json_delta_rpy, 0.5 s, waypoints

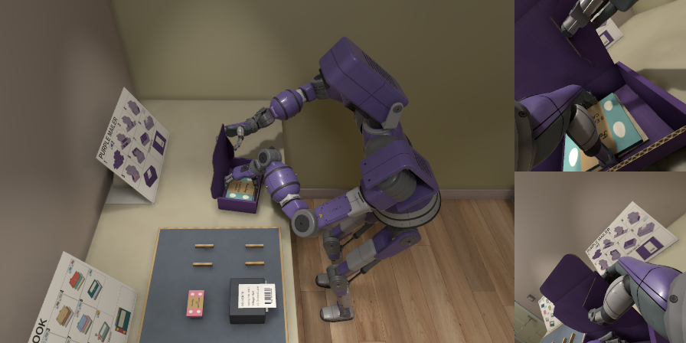R 559 -176 1012, 23 96 -14, 97 -23 6, 45, tips 15 17 125, 21 77 126, 4 77 126, -12 77 122. L 502 -101 860, 2 -1 -100, -99 14 -2, 96, tips 15 13 122, 21 -105 123, 4 -106 125, -12 -106 121. Base. Camera 447 903 2048, 0 -67 -74, -100 -1 1

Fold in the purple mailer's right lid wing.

{"right": {"position": {"x": 2.0, "y": 0.2, "z": -4.0}, "rotation": {"roll": 0.0, "pitch": 0.1, "yaw": -0.1}, "thumb": {"thumb_x": 0.5, "thumb_y": 0.5, "thumb_z": -0.9}, "index": {"index_x": -0.2, "index_y": 0.6, "index_z": -0.4}, "middle": {"middle_x": -0.1, "middle_y": 0.2, "middle_z": -0.8}, "ring": {"ring_x": 0.0, "ring_y": 0.1, "ring_z": 0.0}}, "left": {"position": {"x": 0.0, "y": 2.1, "z": -13.7}, "rotation": {"roll": 0.5, "pitch": 0.1, "yaw": 0.2}, "grip": 0.93, "thumb": {"thumb_x": 0.6, "thumb_y": -29.2, "thumb_z": 2.8}, "index": {"index_x": -0.1, "index_y": 25.0, "index_z": 4.0}, "middle": {"middle_x": 0.3, "middle_y": 8.5, "middle_z": 1.4}, "ring": {"ring_x": -0.4, "ring_y": 5.9, "ring_z": 1.3}}, "base": {"forward": 0.0, "left": 0.3, "turn_left": 0.0}}
